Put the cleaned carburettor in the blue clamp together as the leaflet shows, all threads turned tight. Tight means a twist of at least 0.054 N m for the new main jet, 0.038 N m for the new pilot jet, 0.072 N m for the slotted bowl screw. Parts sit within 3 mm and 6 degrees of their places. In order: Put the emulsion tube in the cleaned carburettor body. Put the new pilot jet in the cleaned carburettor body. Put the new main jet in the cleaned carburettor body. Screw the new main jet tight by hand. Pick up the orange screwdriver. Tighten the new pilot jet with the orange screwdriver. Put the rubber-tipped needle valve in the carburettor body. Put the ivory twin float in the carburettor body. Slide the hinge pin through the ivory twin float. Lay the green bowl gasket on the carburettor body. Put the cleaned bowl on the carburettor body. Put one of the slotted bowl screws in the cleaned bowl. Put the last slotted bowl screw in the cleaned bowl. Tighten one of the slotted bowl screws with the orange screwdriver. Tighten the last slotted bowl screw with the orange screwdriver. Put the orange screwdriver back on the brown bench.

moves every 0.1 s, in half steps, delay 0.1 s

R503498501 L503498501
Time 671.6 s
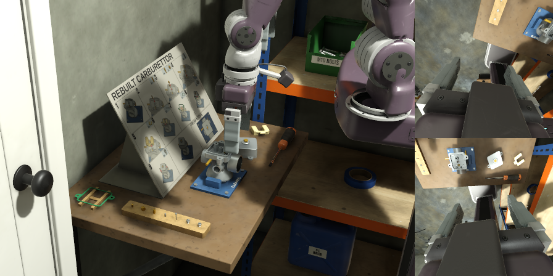C529 R538621596500600500527500596094e593524603 L516644508499600500527500596094e557530512

B500504496
B499514487
B499528475
B498541464
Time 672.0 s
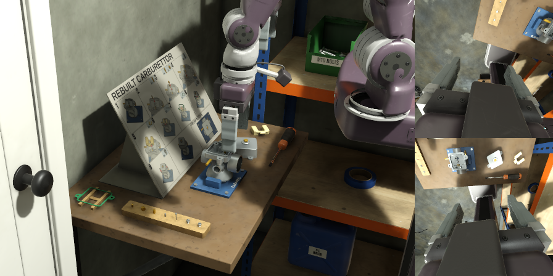C529 R539622595499600499531501595094e594524598 L513643508499600499531501595094e553530508

B498550457
B499556452
B499557450
B499555450
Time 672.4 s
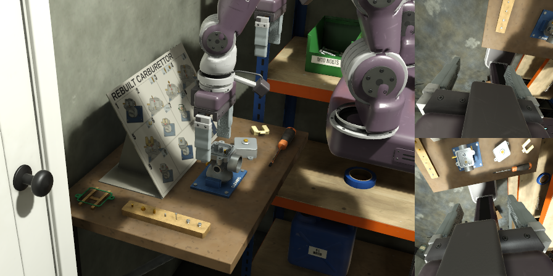C529 R538621580500600500545500590094e593524578 L500644498499600501544500590094e541530495

B499549456
B499540465
B499528475
B499514487
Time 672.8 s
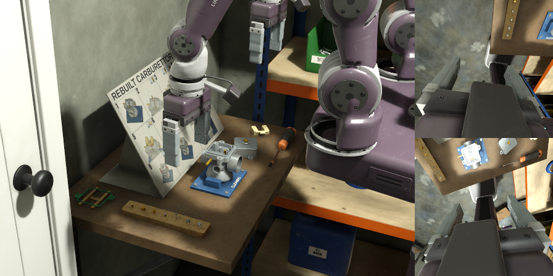C529 R536621572500600500554500584094e592524565 L490644494500600501553500585094e531530488

hold
hold
hold
hold
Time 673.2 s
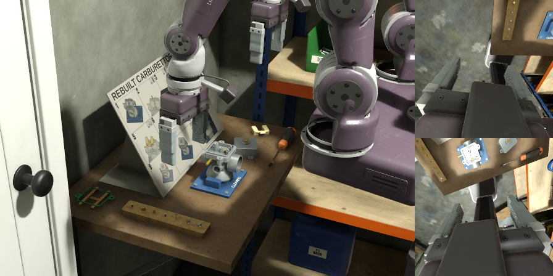C529 R537621572499600499555501584094e591524562 L490643496499600500555500584094e529530486

hold
hold
hold
hold
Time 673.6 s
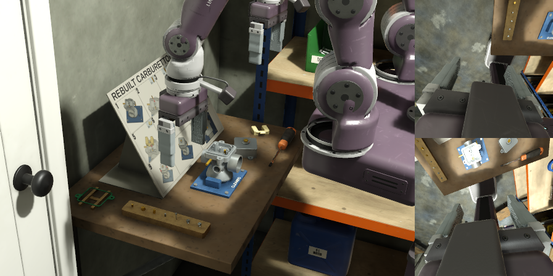C529 R536621571500600500555500584094e591524562 L489644494499600501554500584094e529530486

R506502504500502500460 L503496503
R510518513500514500460 L503486501
R514538525500526500460 L499482503500500500460
R520560539500542500500 L486506519500500500460
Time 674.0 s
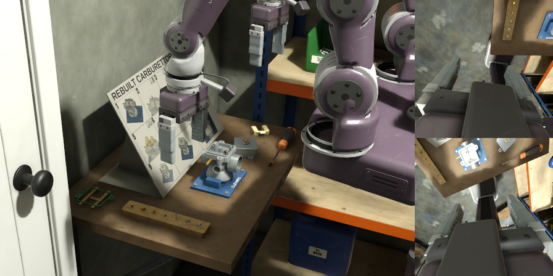C529 R537624574500600500561500579094e590524563 L489642495499600500554500584093e530529486

R527578552500556500500 L471536540500500500460
R528586560501560502486 L461560552500498500462
R528588560503562501500 L458572556
R531588556502562499500 L458576556500496500500
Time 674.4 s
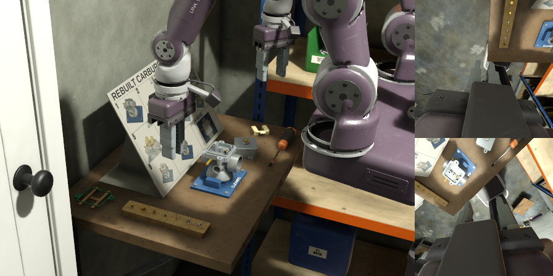C529 R543645587500600499591501542050e580531572 L481654505500600500554500584016e517538493

R531586556502562499500 L460574555501494502500
R531586556503562501500 L461576554501494502500
R531586556503560501500 L461576554501494502500
R531586556502550499500 L460576555501494502500
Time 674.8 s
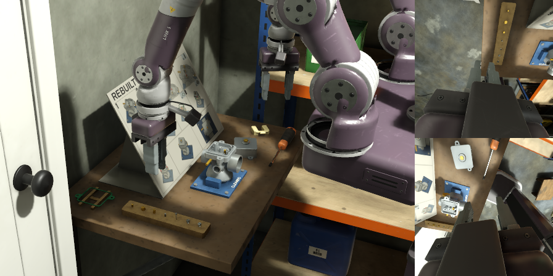C529 R549664599500600499600500496050e570543586 L471671518501600499550500587016e504554504

R531586556503540501500 L457576554501494502500
R531586556503530501500 L457576554501492502500
R529586557503524501500 L460576555503490503500
R529586555503522501500 L460576555503490503500
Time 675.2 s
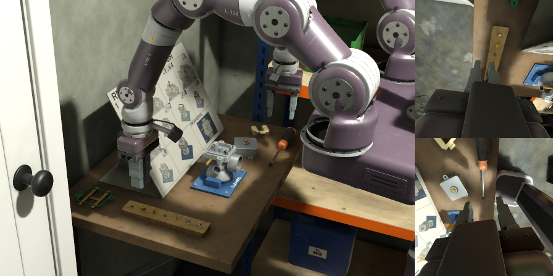C529 R554681611500600499596500473050e567555598 L463686528501600499545500589016e498568510

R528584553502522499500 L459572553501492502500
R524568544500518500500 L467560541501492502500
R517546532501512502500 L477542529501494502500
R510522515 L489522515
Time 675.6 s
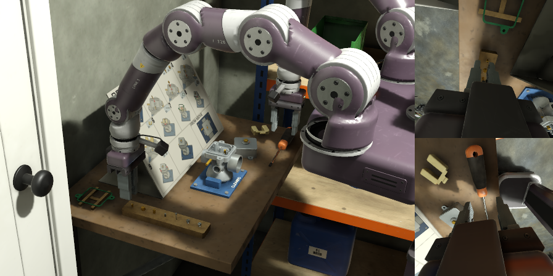C529 R560699622500600499591499459050e568574612 L454701540501600499539500592016e493591517

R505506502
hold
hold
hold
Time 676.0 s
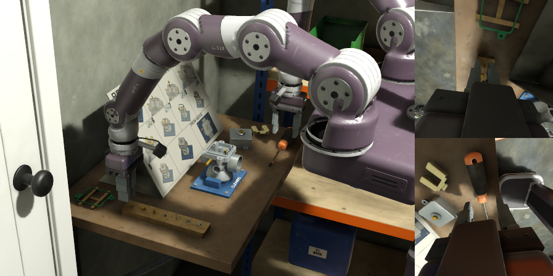C529 R560700623500600500591500458050e569575613 L454702540500600500539500592016e493592518

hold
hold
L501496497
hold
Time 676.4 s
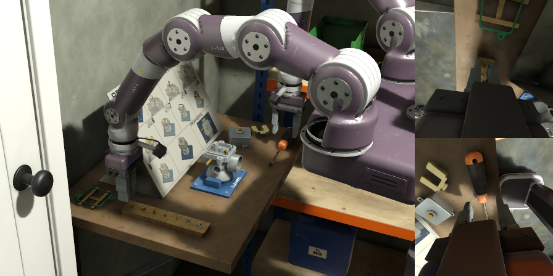C529 R560700623500600500591500458050e569575613 L454702540500600500539500592016e493592518

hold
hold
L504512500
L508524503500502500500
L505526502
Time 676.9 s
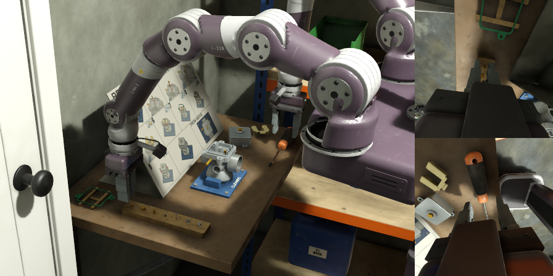C529 R560700623500600500591500458050e569575613 L454704540500600500539500592016e493594518

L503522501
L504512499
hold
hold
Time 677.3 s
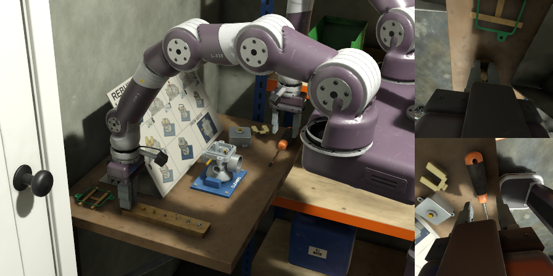C529 R560700623500600500591500458050e569575613 L455708541500600500540500592016e493597518

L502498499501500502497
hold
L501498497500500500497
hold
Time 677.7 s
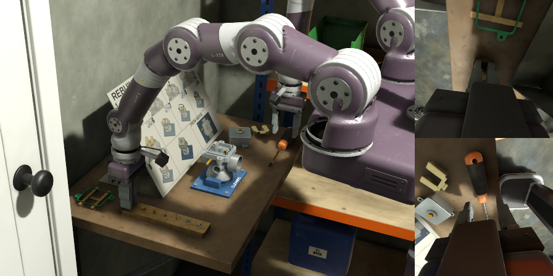C529 R560700623500600500591500458050e569575613 L455708541499600500540500592010e493597519

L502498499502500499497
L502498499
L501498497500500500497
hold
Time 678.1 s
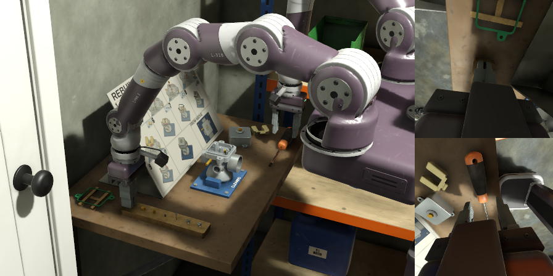C529 R560700623500600500591500458050e569575613 L455708541500600500540500592004e493597518

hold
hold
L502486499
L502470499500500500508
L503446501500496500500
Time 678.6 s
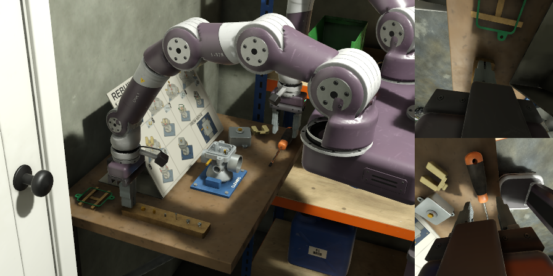C529 R560700623500600500591500458050e569575613 L455706541500600500540500592003e493594518

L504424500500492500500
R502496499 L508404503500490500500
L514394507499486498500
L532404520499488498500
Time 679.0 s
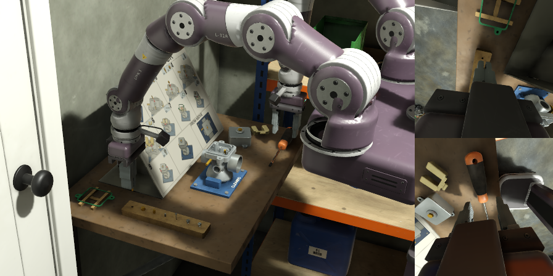C529 R560700623500600500591500458050e569575613 L456689542499600501534500594003e497576517

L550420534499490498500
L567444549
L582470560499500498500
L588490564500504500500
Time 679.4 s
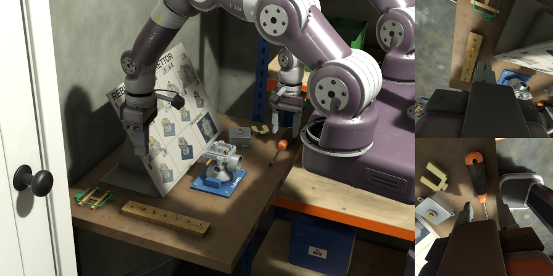C529 R560700623500600500591500458050e569575613 L465675549499600500528500596003e504566521

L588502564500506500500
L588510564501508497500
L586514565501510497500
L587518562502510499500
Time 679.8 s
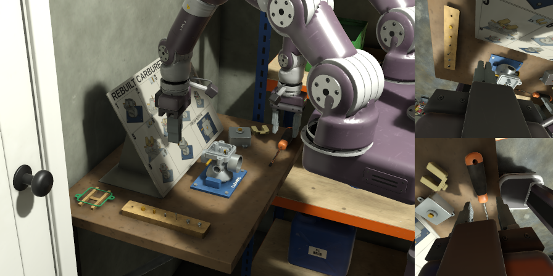C529 R560700623500600500591500458050e569575613 L487675565500600500533500594003e517564533

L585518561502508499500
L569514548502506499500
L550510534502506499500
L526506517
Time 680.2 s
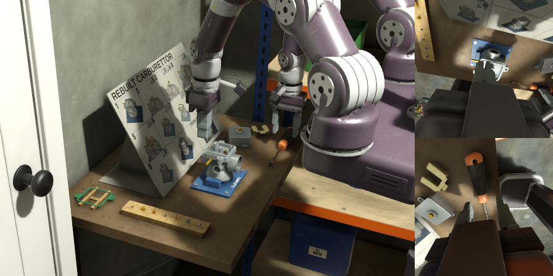C529 R560700623500600500591500458050e569575613 L502678576499600500538500593003e525566539

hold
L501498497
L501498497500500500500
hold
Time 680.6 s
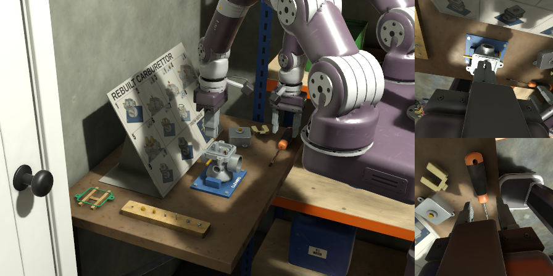C529 R560700623500600500591500458050e569575613 L505679579500600500539500592003e527567540

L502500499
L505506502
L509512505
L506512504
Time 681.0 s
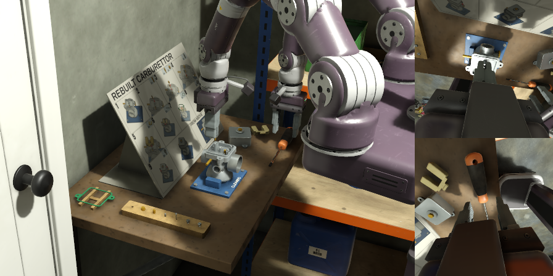C529 R560700623500600500591500458050e569575613 L506680580500600500539500592003e527569542

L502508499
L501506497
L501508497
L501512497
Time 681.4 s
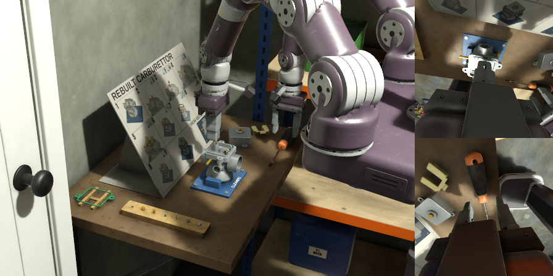C529 R560700623500600500591500458050e569575613 L507683580500600500539500592003e527570542

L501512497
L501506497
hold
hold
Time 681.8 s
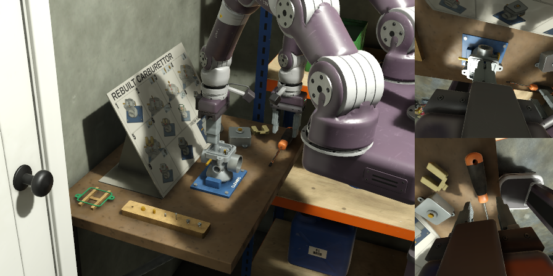C529 R560700623500600500591500458050e569575613 L507685580500600500539500592003e527572543

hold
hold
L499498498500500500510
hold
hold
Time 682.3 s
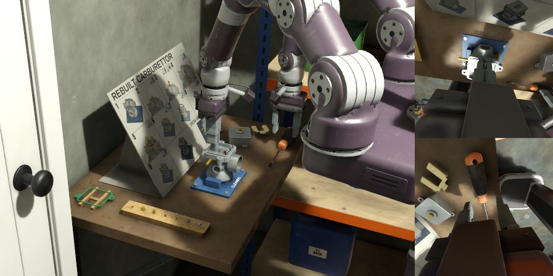C529 R560700623500600500591500458050e569575613 L507685580500600500539500592013e527572543

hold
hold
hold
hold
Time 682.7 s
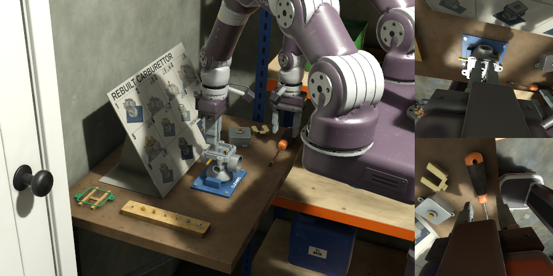C529 R560700623500600500591500458050e569575613 L507685580500600500539500592013e527572543

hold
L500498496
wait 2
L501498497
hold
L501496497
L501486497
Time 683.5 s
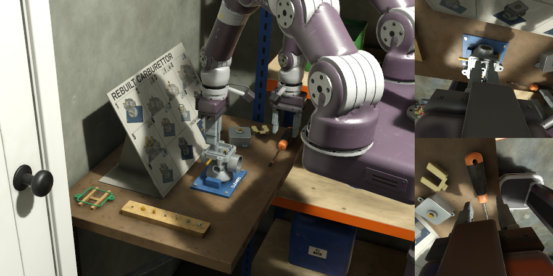C529 R560700623500600500591500458050e569575613 L507685580500600500539500592013e527572543

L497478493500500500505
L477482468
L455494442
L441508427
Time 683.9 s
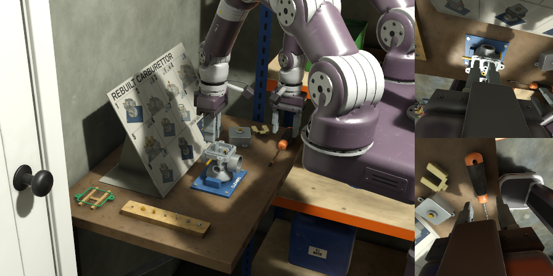C529 R561700623500600499591500458050e569575613 L503681576500600500539500592018e523568539

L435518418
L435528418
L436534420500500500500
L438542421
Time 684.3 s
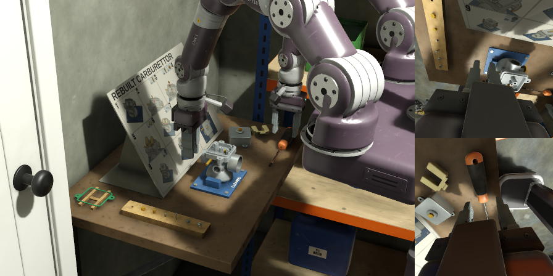C529 R560700623500600500591500458050e569575613 L490685561500600500539500592018e515569532

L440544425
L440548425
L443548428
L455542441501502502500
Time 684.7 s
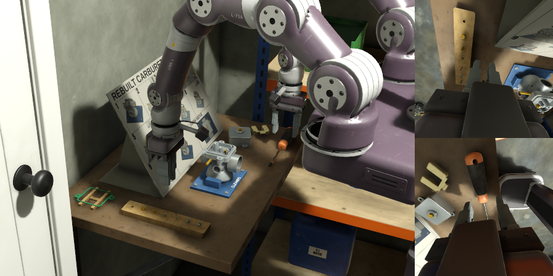C529 R560700623500600500591500458050e569575613 L475697542501600500539500592018e500579521

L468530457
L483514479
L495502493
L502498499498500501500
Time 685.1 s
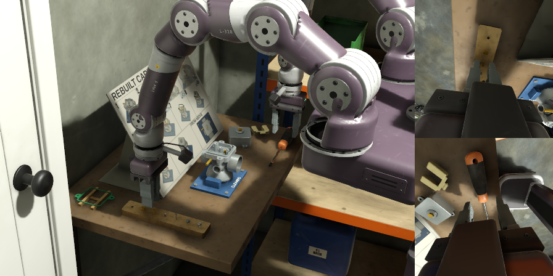C529 R560700623500600500591500458050e569575613 L468702535500600501540499592018e497583517

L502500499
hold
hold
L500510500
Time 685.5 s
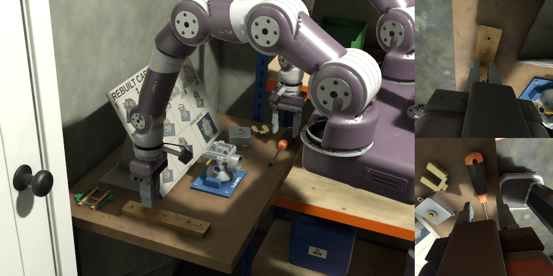C529 R560700623500600500591500458050e569575613 L468702535500600500540500592018e497584518

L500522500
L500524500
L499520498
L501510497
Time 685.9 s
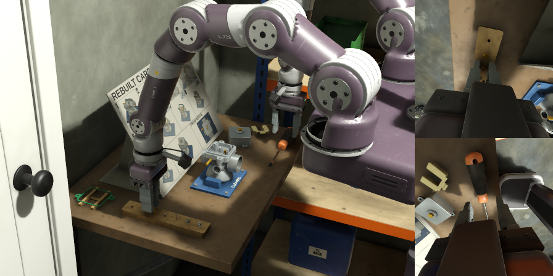C529 R560700623500600500591500458050e569575613 L468707535500600500540500592018e496589518

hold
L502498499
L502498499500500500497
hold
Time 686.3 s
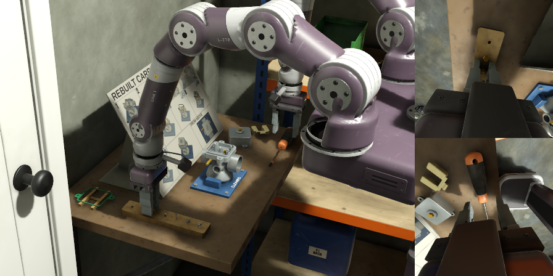C529 R560700623500600500591500458050e569575613 L468708535500600500540500592018e496589518

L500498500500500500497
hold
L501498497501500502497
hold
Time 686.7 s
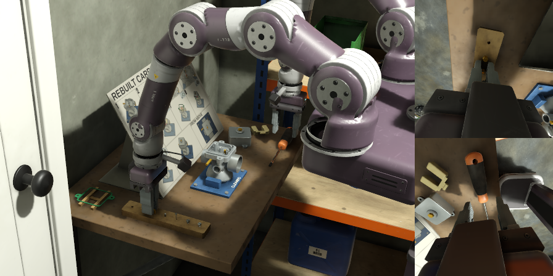C529 R560700623500600500591500458050e569575613 L468708535500600500540500592010e496589518

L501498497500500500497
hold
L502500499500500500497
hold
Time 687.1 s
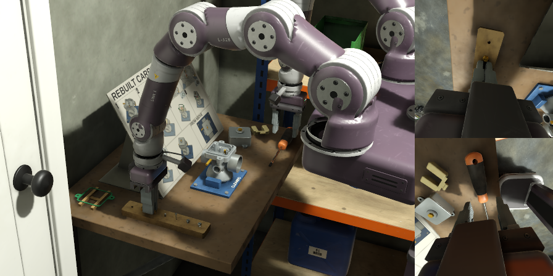C529 R560700623500600500591500458050e569575613 L468708535500600500540500592005e496589518

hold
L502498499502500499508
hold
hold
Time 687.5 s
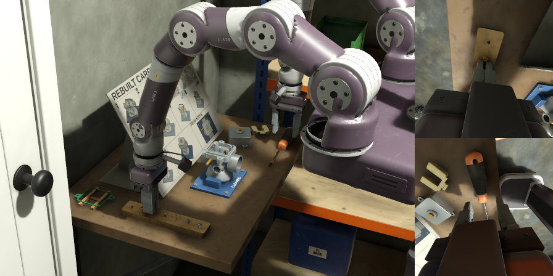C529 R560700623500600500591500458050e569575613 L468708535500600500540500592006e496589518

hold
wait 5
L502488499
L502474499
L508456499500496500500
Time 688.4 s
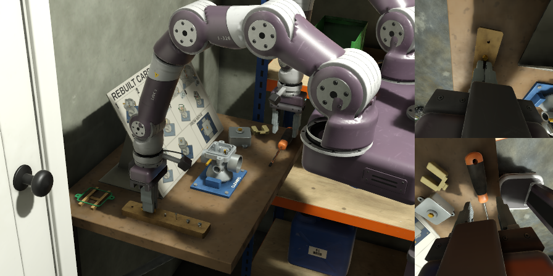C529 R560700623500600500591500458050e569575613 L468705535500600501540500592006e496586518

L516438498500494500500
L530426494497492499500
L542418496497488499500
L551426514499490498500
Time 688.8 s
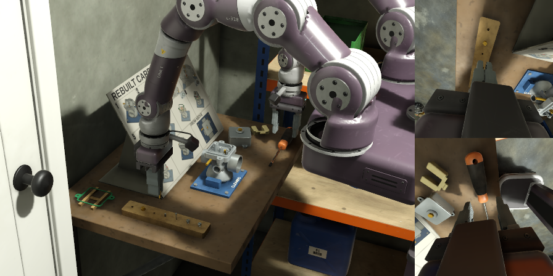C529 R560700623500600500591500458050e569575613 L473692535499600500535500594006e500575517

L560440536499494498500
L561460555499500498500
L560474569500504500500
L560484575502506499500
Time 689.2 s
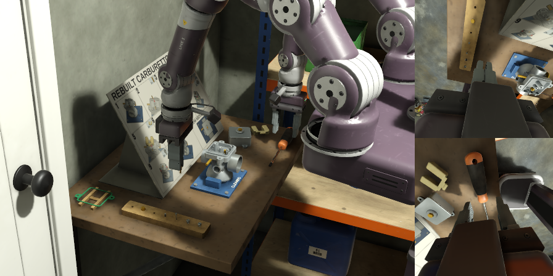C529 R560700623500600500591500458050e569575613 L487680546499600500533501595006e512562524

L559490578501506497500
L557494578501506497500
L555498579502506499500
L555500579502506499500
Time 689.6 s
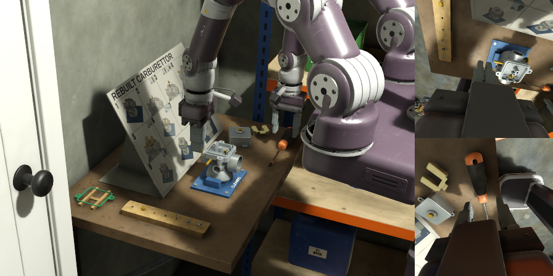C529 R560700623500600500591500458050e569575613 L500679564500600500537500593006e522563533

L552502576500504500500
L545502564500504500500
L530500544
L517500521
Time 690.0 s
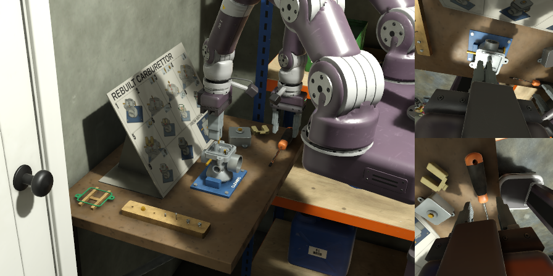C529 R560700623500600500591500458050e569575613 L509679577499600499539501592006e528566540

hold
hold
L499498498
L499500498
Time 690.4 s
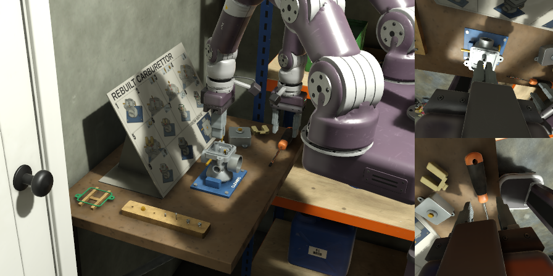C529 R560700623500600500591500458050e569575613 L510679579500600500539500592006e529567541

L501510497
L501520497
L499516498
L499508498
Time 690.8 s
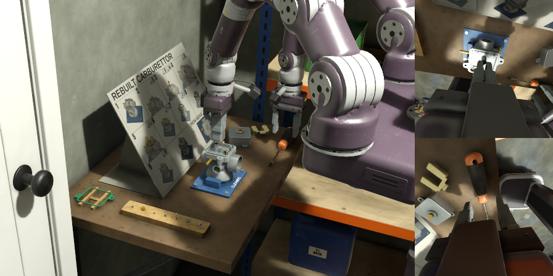C529 R560700623500600500591500458050e569575613 L510682579500600499539501592006e529569542

L501504497
L501506497
L501508497
L501506497
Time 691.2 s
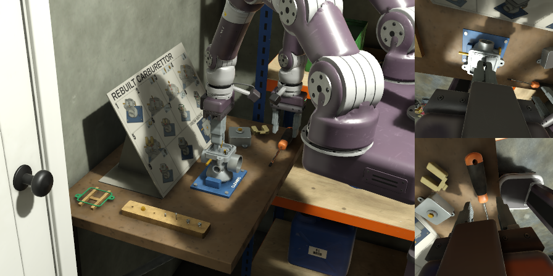C529 R560700623500600500591500458050e569575613 L510684579500600500539500592006e528570542

L501508497
hold
hold
hold
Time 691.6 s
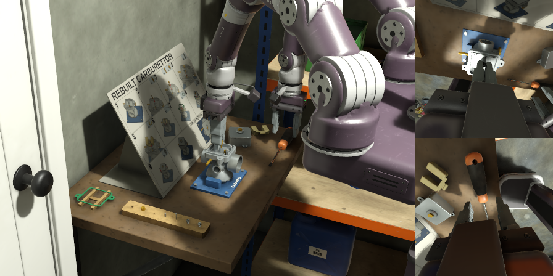C529 R560700623500600500591500458050e569575613 L510684579500600500539500592006e528571542

L500500496
L500496496
L499488498
L501486497
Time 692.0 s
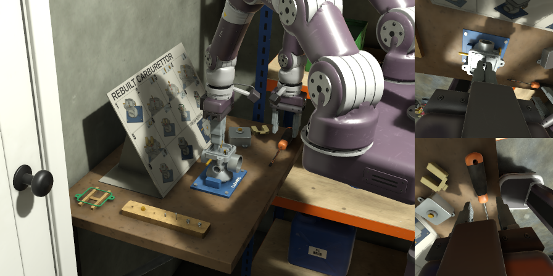C529 R560700623500600500591500458050e569575613 L510684579500600500539500592006e528570542

hold
L501496497
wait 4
L500498496
hold
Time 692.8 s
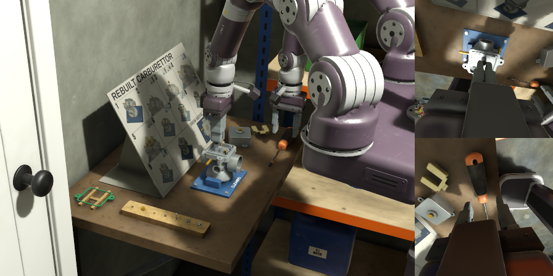C529 R560700623500600500591500458050e569575613 L510683579500600500539500592006e529569542

hold
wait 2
L501500497502500499500
L501502497
hold
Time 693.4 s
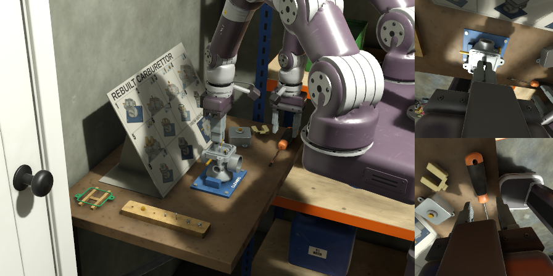C529 R560700623500600500591500458050e569575613 L510683579500600500539500592006e528569542

L501504497
L501506497
L501506497
L500506496
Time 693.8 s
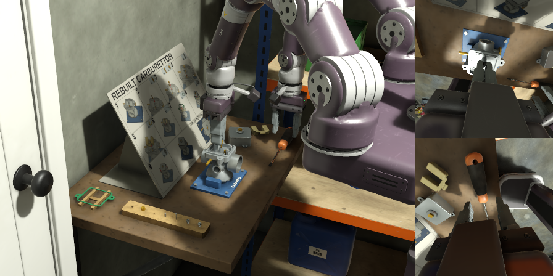C529 R560700623500600500591500458050e569575613 L510684579500600500539500592006e528570542

L500504496
hold
hold
L501498497500500500510
